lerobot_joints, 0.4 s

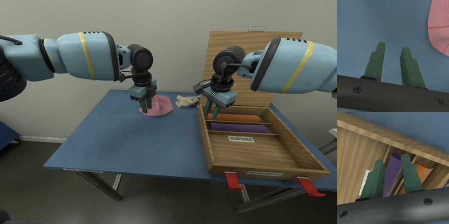R joints 136 27 -103 86 -75 86 -68, 559 -139 135, 0 0 -100, 82 57 0, 25. L joints 141 23 -113 81 112 -81 -60, 577 133 132, 0 0 -100, 93 -37 0, 24. Torso joints 380. Base. Head 5 42. Camera 207 6 450, 74 6 -67, 9 -100 0
{"right_j1.pos": 136.4, "right_j2.pos": 27.2, "right_j3.pos": -103.5, "right_j4.pos": 86.4, "right_j5.pos": -74.5, "right_j6.pos": 86.0, "right_j7.pos": -68.0, "right_grip.pos": 23, "left_j1.pos": 140.8, "left_j2.pos": 22.8, "left_j3.pos": -112.6, "left_j4.pos": 80.6, "left_j5.pos": 112.4, "left_j6.pos": -80.8, "left_j7.pos": -59.9, "left_grip.pos": 22, "t1.pos": 380.5, "forward.pos": 0.0, "left.pos": 0.0, "turn_left.pos": 0.0, "pan.pos": 4.9, "tilt.pos": 41.9}

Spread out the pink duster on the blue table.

{"right_j1.pos": 136.4, "right_j2.pos": 27.2, "right_j3.pos": -103.5, "right_j4.pos": 86.4, "right_j5.pos": -74.5, "right_j6.pos": 86.0, "right_j7.pos": -68.0, "right_grip.pos": 23, "left_j1.pos": 140.8, "left_j2.pos": 22.7, "left_j3.pos": -112.6, "left_j4.pos": 80.5, "left_j5.pos": 112.4, "left_j6.pos": -80.8, "left_j7.pos": -59.9, "left_grip.pos": 22, "t1.pos": 380.5, "forward.pos": 25.0, "left.pos": 59.3, "turn_left.pos": -0.2, "pan.pos": 4.8, "tilt.pos": 41.9}
